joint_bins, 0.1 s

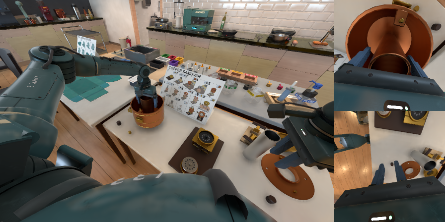R joints 86 57 -70 131 -81 103 -19, 329 -200 309, 1 1 -100, 100 8 1, 28. L joints 99 45 -120 76 102 -69 -152, 539 331 159, 0 0 -100, -3 100 0, 100. Torso joints 413. Base. Head 22 45. Camera 105 30 604, 66 26 -70, 37 -93 0

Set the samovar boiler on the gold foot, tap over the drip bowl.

128 128 128 128 128 128 128 64 128 128 128 128 128 128 127 145 128 128 128 128 128 128
